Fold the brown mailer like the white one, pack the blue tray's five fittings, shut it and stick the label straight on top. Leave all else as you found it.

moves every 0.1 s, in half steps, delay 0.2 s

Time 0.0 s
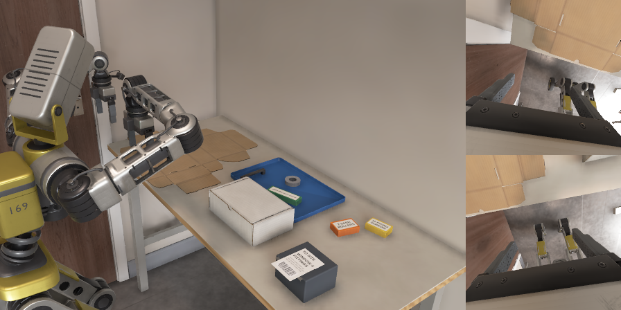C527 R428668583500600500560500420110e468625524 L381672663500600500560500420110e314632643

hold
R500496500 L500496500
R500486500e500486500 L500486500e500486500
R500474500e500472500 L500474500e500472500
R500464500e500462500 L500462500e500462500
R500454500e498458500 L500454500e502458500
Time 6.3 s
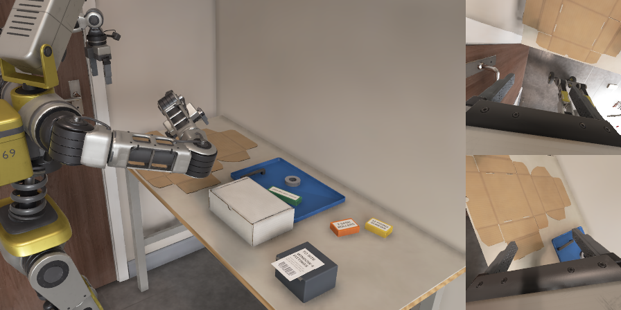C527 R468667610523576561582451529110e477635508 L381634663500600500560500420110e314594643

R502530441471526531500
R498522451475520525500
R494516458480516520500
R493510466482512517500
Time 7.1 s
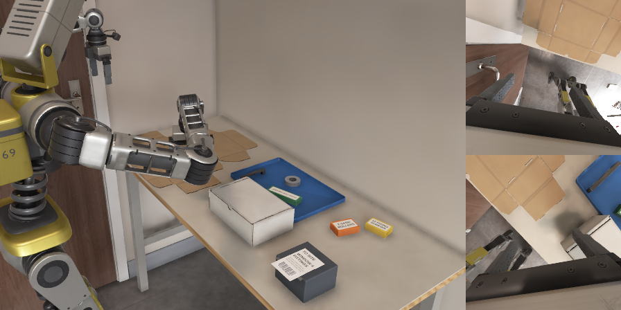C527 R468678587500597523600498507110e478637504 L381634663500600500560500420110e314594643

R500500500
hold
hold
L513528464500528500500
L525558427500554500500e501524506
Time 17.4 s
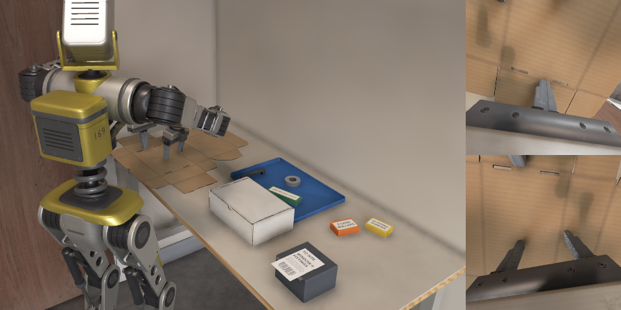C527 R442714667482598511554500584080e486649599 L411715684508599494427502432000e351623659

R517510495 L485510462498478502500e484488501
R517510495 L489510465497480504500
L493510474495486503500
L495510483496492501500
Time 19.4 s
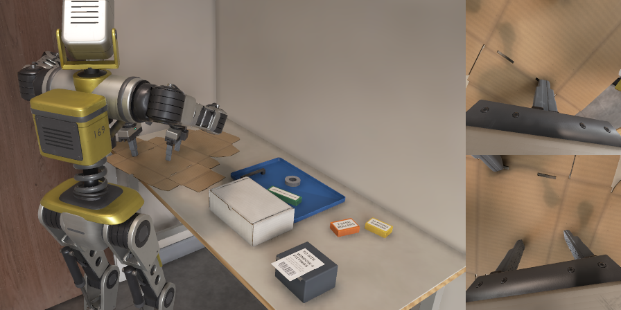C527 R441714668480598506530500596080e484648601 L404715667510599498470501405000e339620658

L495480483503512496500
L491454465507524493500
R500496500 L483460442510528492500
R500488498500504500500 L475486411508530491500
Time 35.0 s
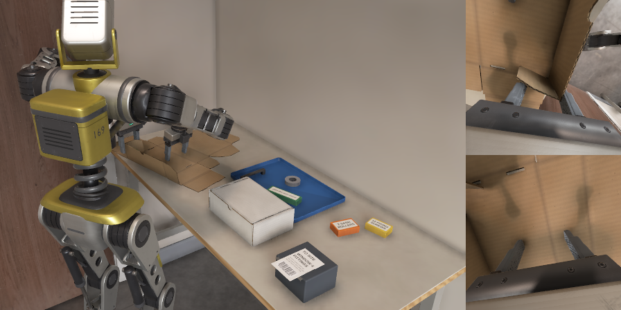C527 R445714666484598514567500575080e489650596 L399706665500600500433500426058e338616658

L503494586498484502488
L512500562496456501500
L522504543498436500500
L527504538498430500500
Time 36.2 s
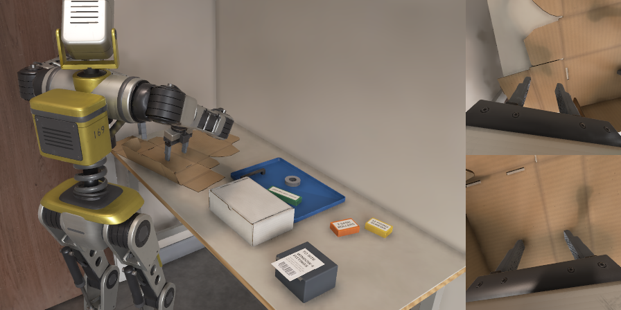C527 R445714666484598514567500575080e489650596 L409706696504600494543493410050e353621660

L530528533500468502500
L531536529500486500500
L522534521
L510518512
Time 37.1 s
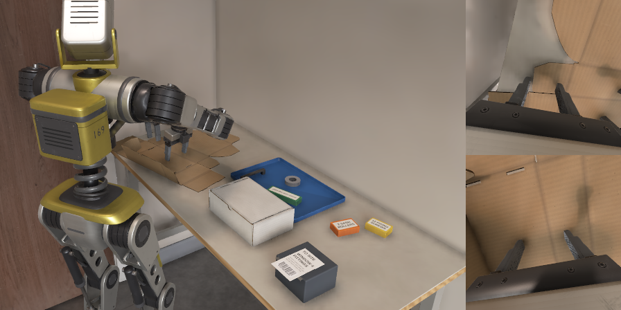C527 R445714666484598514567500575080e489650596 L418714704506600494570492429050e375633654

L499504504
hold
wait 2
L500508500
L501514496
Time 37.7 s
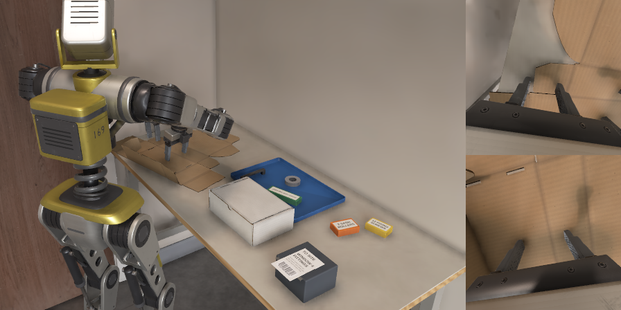C527 R445714666484598514567500575080e489650596 L418714705506600494569492429050e375633654

L508512491
L515506489
L514502491507498493500
L509498496517498487500e430464525
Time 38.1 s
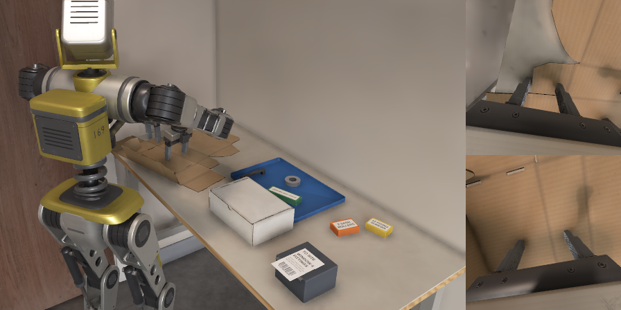C527 R445714666484598514567500575080e489650596 L418715703506600495570492429050e374633654

L509494496518500479500
L509488494515500476500
L512482492507498475500
L514474491493494474500
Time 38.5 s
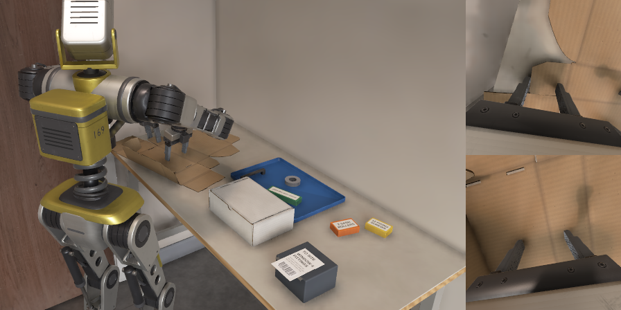C527 R445714666484598514567500574080e489650597 L419714703516598508570495429051e363628658

L516470489484492476500
L521470486480492480500
L524472480480496486500
L529474477485500495500
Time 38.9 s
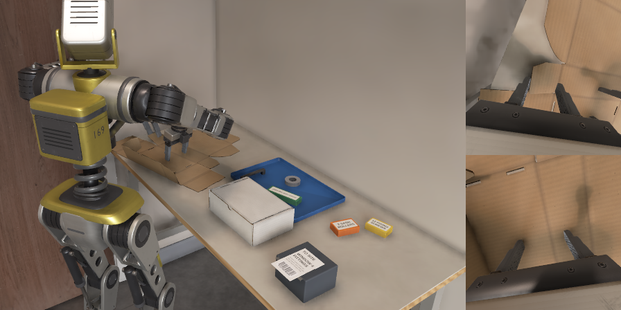C527 R445714666484598514567500574080e489650596 L420708702531595506572480434051e352625659

L532478474489502504500
L531482476492504511500
L532488474495504515500e541478500
L534492472498502518500e549476500
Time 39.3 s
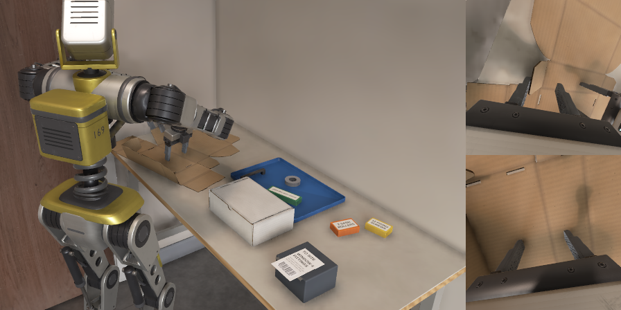C527 R445714666484598514567500574080e489650596 L425701698532595497572474436050e353624659

L538498473500502518500
L543506478496504518500
L545514478494502511500
L540524473493500503500
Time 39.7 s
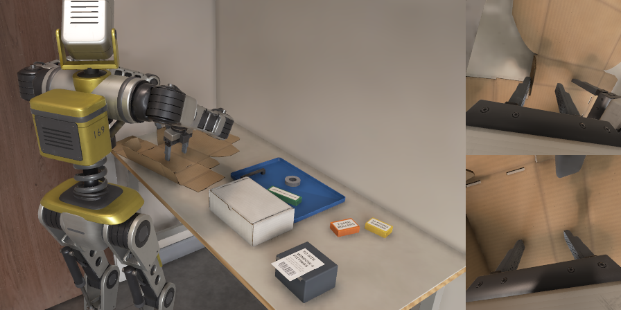C527 R445714666484598514567500574080e489650596 L433700691519598496574483435050e364620659

L531532476496500497500
L524540482497500495500
L516540489
L509536494
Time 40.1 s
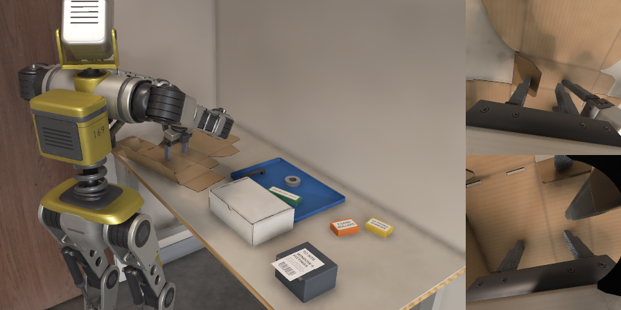C527 R445714666484598514567500574080e489650596 L441705686517598492574482435050e374624656

L504530499
L500524502
L500516502
hold
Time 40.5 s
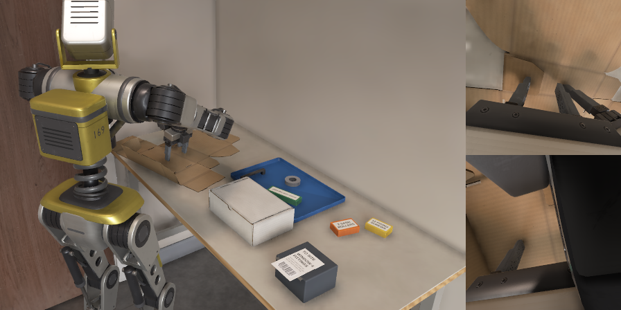C527 R445714666484598514567500574080e489650596 L443712684517598491574481435050e377629654

hold
R503482484496498497500 L499490504
R508442471495498495500 L497468505502500502500e490466510
R508410469497500493500 L491448506505500505500
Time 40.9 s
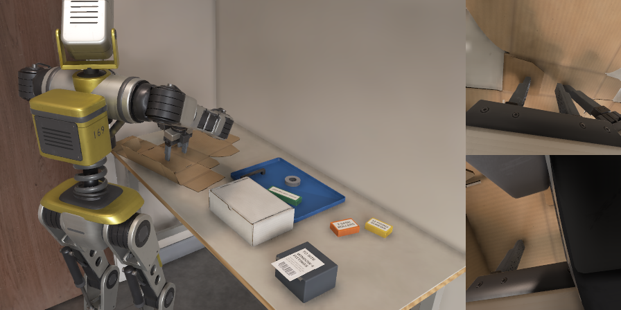C527 R445714665484598514567500575080e489650596 L443712684517598491574482435050e378630654

R505408462495500493500 L485446503509500508500
R501432453495498495500 L476462487515500505500
R497456444493498496500 L472476466522500500500
R492472429493500496460e525490485 L465488450525498497520
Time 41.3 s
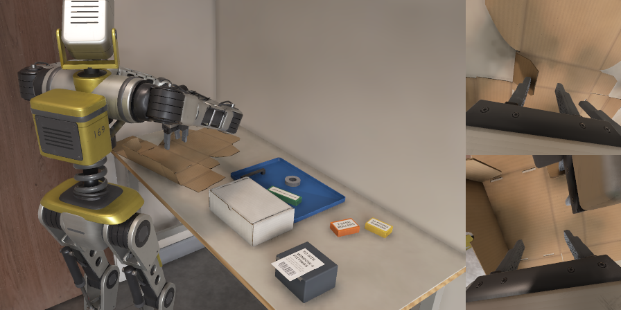C527 R446697658489599511567499575080e496644595 L440702685513599497574489434050e375622656

R485486411493500496460e527498479 L459506439519498496500
R480496394491500496460 L458530436513500496500
R478500384491500496468 L467550449509500498500e477520504
R479500382491498494500 L478562465506500499500e492542500
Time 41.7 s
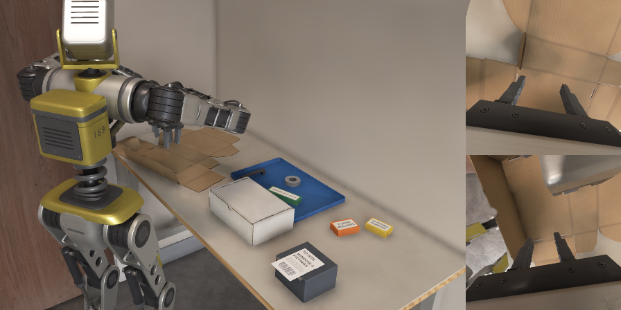C527 R444691640492600505566501575040e502643591 L432701674515598514575498434070e363610659

R479500390489498494500 L491558484
R482512405493500495500 L498546498
R492540427502500490500 L500540500
R504564452511500484500 L500526500
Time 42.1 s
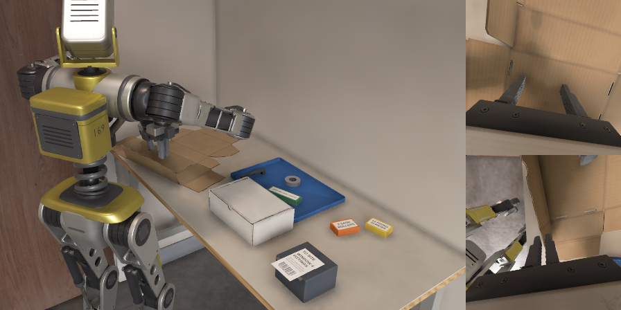C527 R439691615496600499566503575009e506645585 L428713668516597518575500434070e361616660

R512582482516500483500 L500526500
R521580508517500485500
R527562526513500488500
R526538532
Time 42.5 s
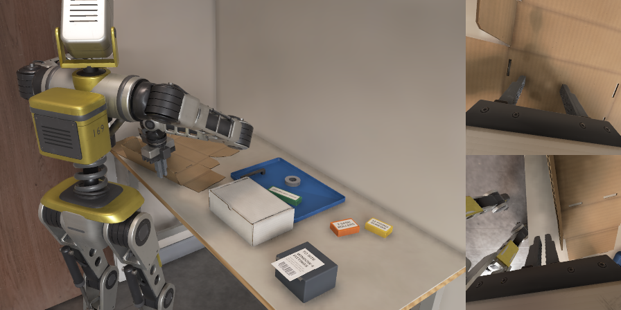C527 R440706607507599509566489574009e505651580 L428714668516597518575500433070e361619659

R514516521502500498500
hold
hold
hold
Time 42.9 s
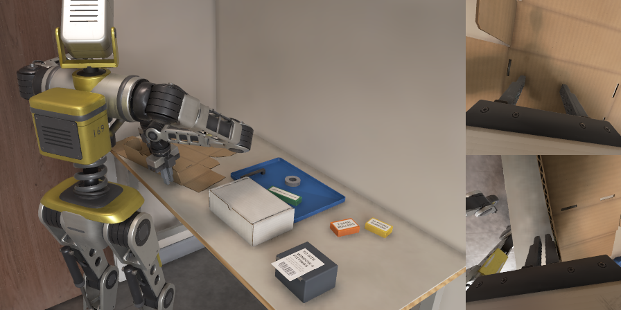C527 R444713611512598514565482574009e505653578 L428714668516597518575500433070e361619659

hold
hold
R501502504
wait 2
R513502509
R524504515498500502505
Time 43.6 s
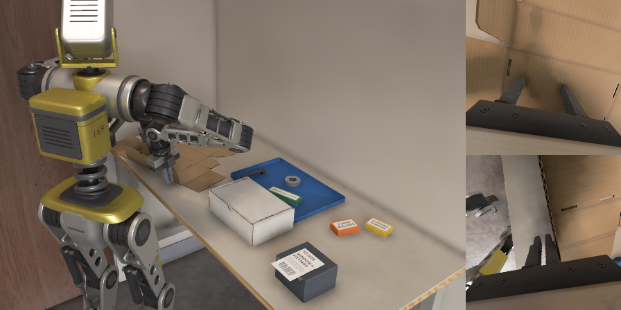C527 R444713611512598514565482574009e505653579 L428714668516597518575500433070e361619659

R523500517
R515494515498500500515
R505492517498500502500
R500492520497500504518
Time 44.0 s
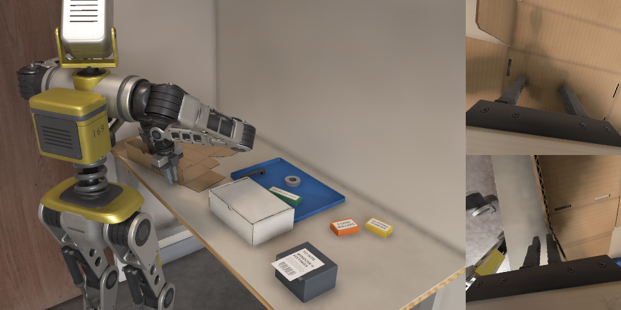C527 R447713613511599513565483574014e507652577 L428714668516597518575500433070e361619659

R494492521495500505500
R489490522490500508518
R484490527490500510500
R479490533490500508510
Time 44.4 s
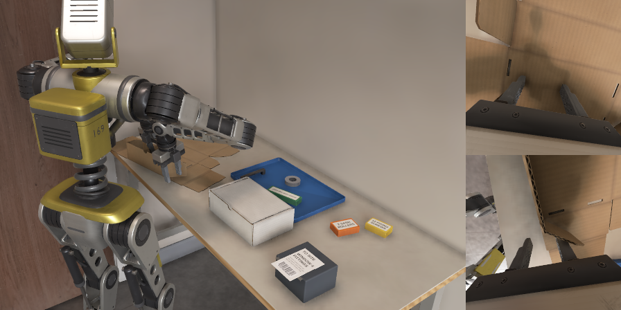C527 R447711617509599510566486574046e507650579 L428714668516597518575500434070e361619659

R477492534490500508500
R475492536490500508496
R474496538
R473500535498498502480
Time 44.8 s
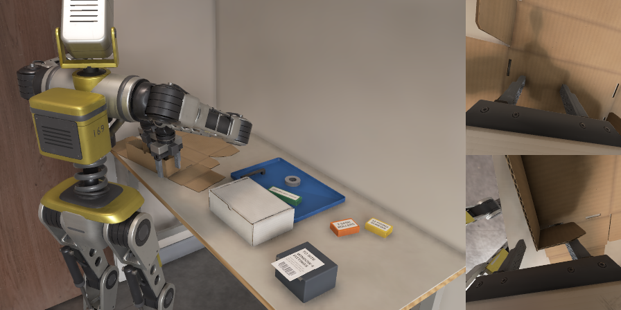C527 R443708623502600503566496575074e503650584 L428714668516597518575500434070e361619659

R474502529
R475502524500500502476
R475502513e484500519
R478502506
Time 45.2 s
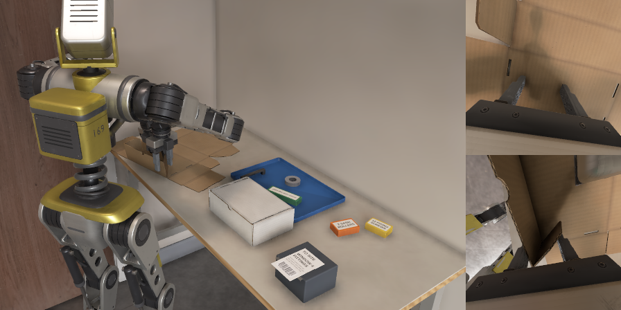C527 R437708630500600500566500575050e497650590 L428714668516597518575500434070e361619659

R487502502500500500500
hold
hold
R502502502500500500490
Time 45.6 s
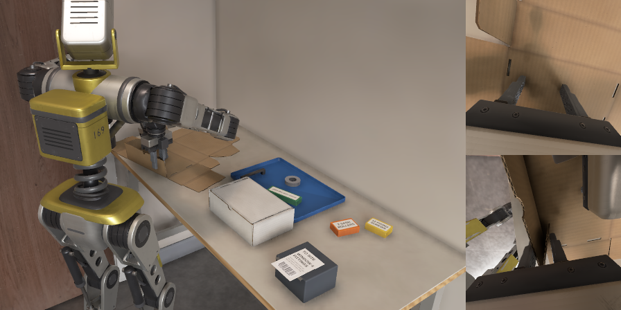C527 R433708631500600500566500575026e494650593 L428714668516597518575500434070e361619659

R502502502500500500490
R502502502498500500491
R502502502498500500492
R500502500498500502495
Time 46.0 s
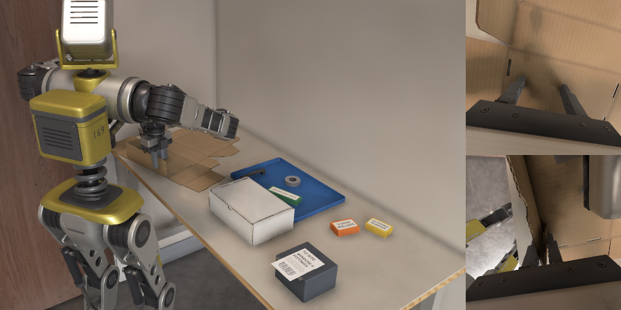C527 R432708631500600500566500575016e494650593 L428714668516597518575500434070e361619659

R500502500498498502495
R500502500498498502495
hold
hold
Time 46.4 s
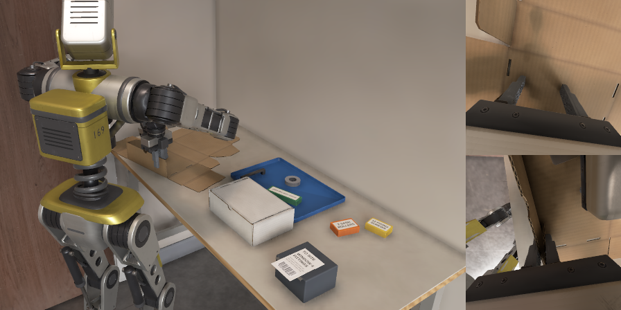C527 R433708632500600500567500575010e494650593 L428714668516597518575500433070e361619659

R500502500500498502512
hold
R500502500
hold
R502502502498500500500
hold
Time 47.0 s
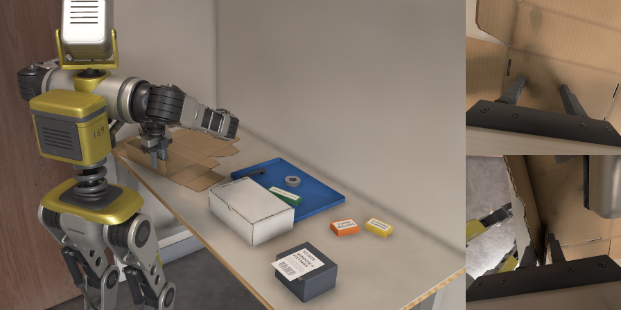C527 R433708631500600500566500575023e494650593 L428714668516597518575500433070e361619659

hold
hold
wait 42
R510500500
R528498493
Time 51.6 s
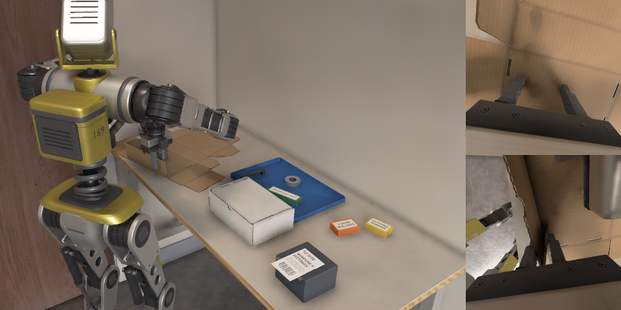C527 R433708631500600500566500575023e494650593 L428714668516597518575500433070e361619659

R542498486500500500526
R549498477
R547496469500500502521
R538494463
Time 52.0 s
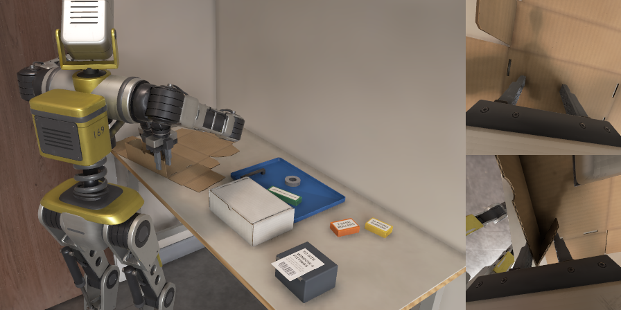C527 R439707629500600500566500575048e498649590 L428714668516597518575500434070e361619659

R548494473498500500504
R578494497
R584494517498516502488
R564498527499544504500
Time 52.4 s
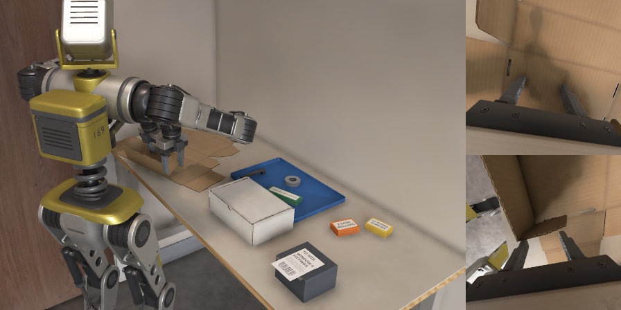C527 R450705622500600500566500575062e508647582 L428714668516597518575500434070e361619659

R544504533499564504500
R537506538497570504500
R537506540499570504500e500500500
R536506542500570502500
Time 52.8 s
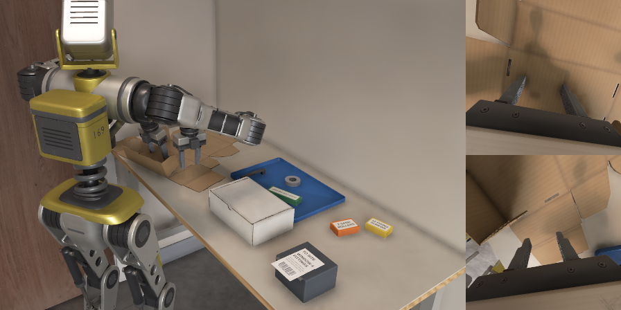C527 R463705627497600500588502547050e513645575 L428714668516597518575500434070e361619659

R536504542499570504500
R535506540499570504500
R536506542499570504500
R536506542499570504500
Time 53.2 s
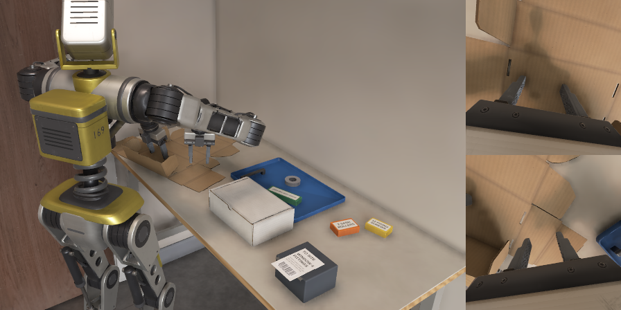C527 R471705636495600502600505494050e513646575 L428714668516597518575500434070e361619659

R535512542499562504500
R533518539500550502500
R527528538502532500500
R523538537502512500500
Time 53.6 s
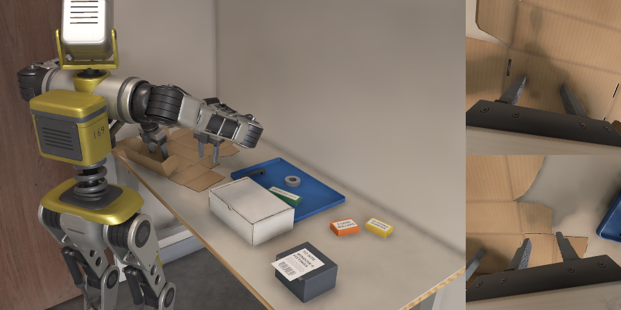C527 R479707645493600504585508447050e511648576 L428714668516597518575500434070e361619659

R517534528500502500500
hold
R503504505
hold
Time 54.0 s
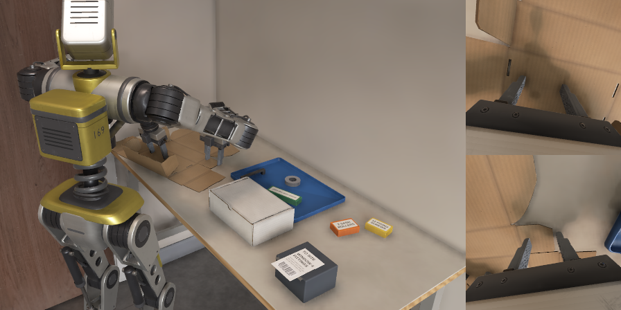C527 R483713651494600505579508439050e507650580 L428714668516597518575500434070e361619659

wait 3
R502504502
hold
hold
R500504502
hold
hold
R499510504
R497514505
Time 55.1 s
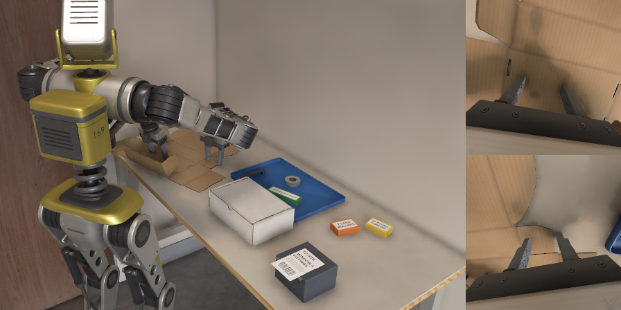C527 R483713651494600505579508439050e507650580 L428714668516597518575500434070e361619659

R492512511
R487506514
R487500514510500490500
R489496512522500482500e513498486
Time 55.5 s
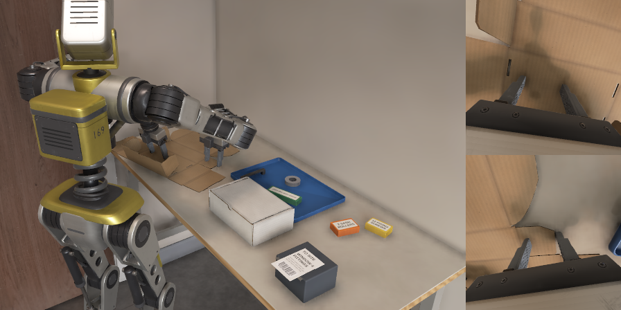C527 R483715651494600505579508439051e506650581 L428714668516597518575500434070e361619659

R490488510528502483500e519496477
R490482510528502491500
R487478512525504505500
R485472513523506517500
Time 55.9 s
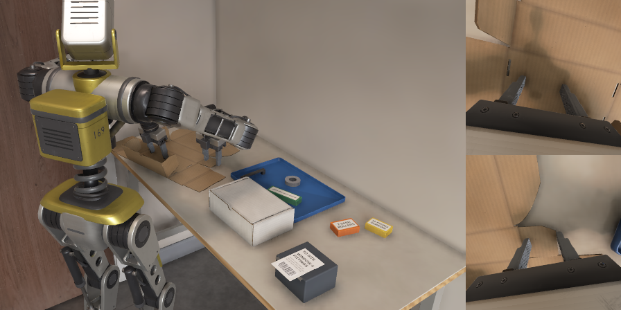C527 R482714652507598517579505439051e508650579 L428714668516597518575500434070e361619659

R482468517520506522500
R478468520514506523500
R473470523506502520500
R466474528499498514500
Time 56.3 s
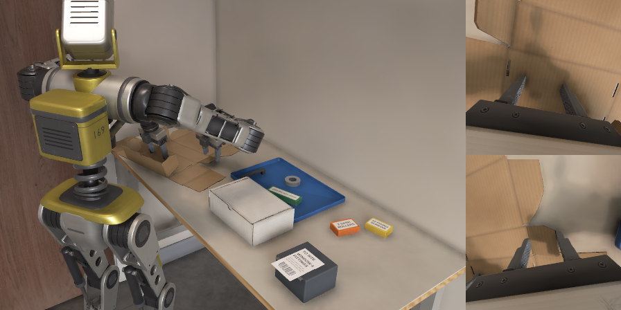C527 R482708654502595532575520437052e512650572 L428714668516597518575500434070e361619659

R470480529490498508500
R470484529485496503500
R469490533482496500500
R467496534480498498500
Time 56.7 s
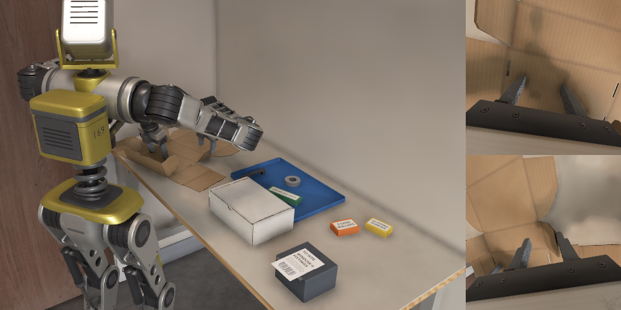C527 R476702658493595531572526436050e510649576 L428714668516597518575500434070e361619659

R463502533484498501500
R461510531487496504500
R460520529493498505500
R462530525499500504500
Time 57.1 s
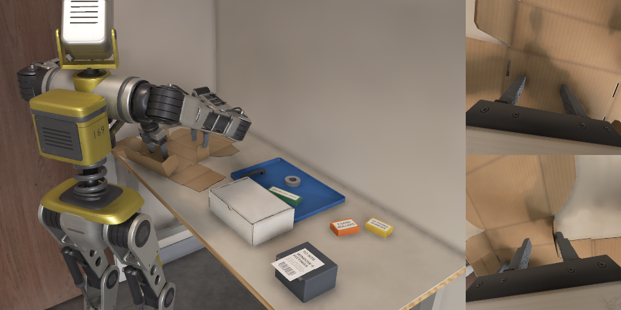C527 R468700665493598518574517435050e501647589 L428714668516597518575500434070e361619659

R469538520504500503500
R479542514504500503500
R486538507
R493532503
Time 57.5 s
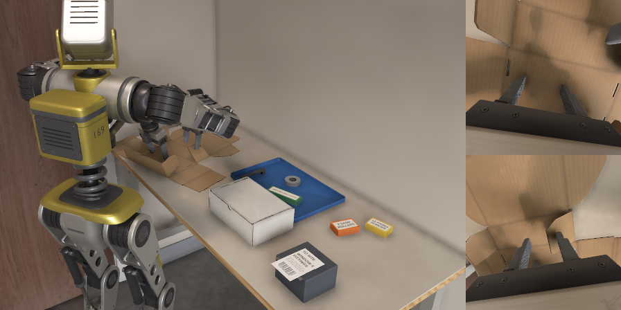C527 R460705670490598516574518435050e493648595 L428714668516597518575500434070e361619659

R498526502
R500518502
R502514502
hold
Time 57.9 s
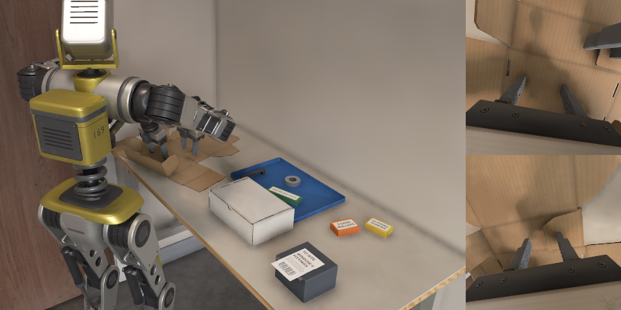C527 R458712671489598516574519435050e490651595 L428714668516597518575500434070e361619659

hold
R511494496495500503500e512490500
R520474492489498504500
R529464489488498500500
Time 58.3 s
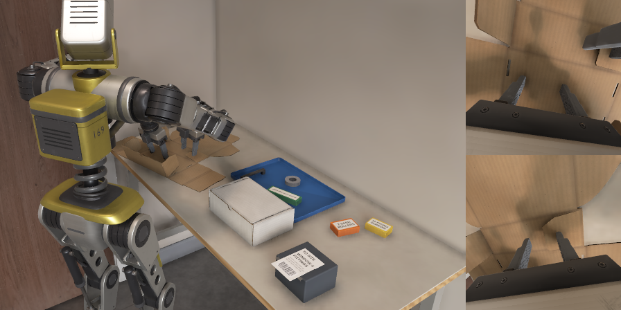C527 R458712670489598516574518435050e490651595 L428714668516597518575500434070e361619659

R533468486489500492500
R538480483488500487500
R541490480486500487500
R541506478485500493500
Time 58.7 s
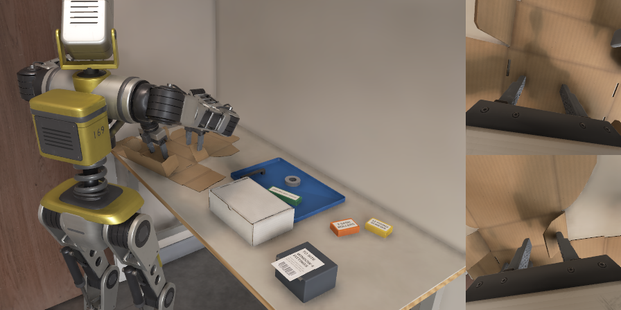C527 R464705667492599507575510434050e493647596 L428714668516597518575500434070e361619659

R539520479486500499462
R527522485489500502500
R516518491
R507510495
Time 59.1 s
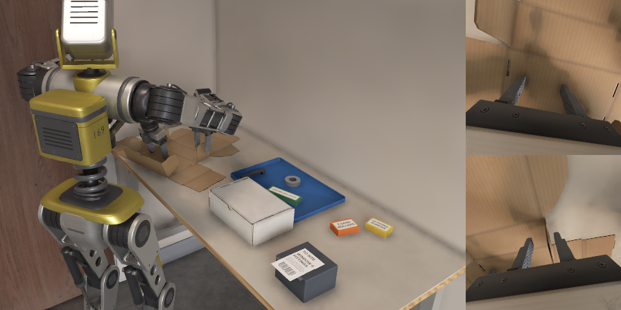C527 R473706662496600497575501434026e495645595 L428714668516597518575500434070e361619659

hold
R502502502
hold
hold
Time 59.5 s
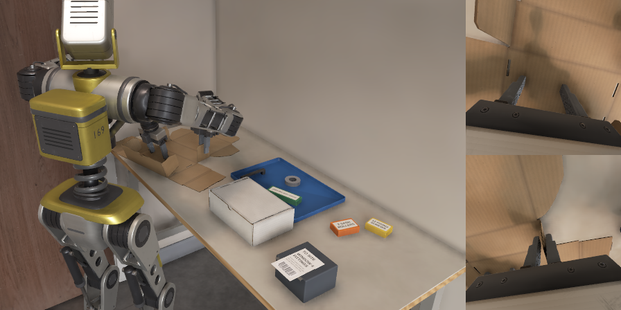C527 R474707661496600496575500434012e496646594 L428714668516597518575500434070e361619659

hold
R502504502500500500497
hold
R502502502500500500497
hold
R502502502500500500497
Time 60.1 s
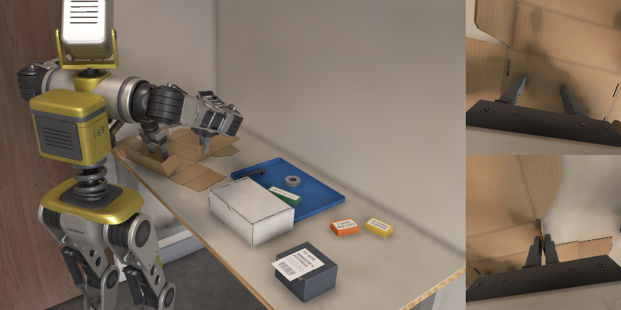C527 R474708661496600496575500434008e496646594 L428714668516597518575500434070e361619659

hold
R498498502503500496500
R494492499510498490506
R489486494515498487500
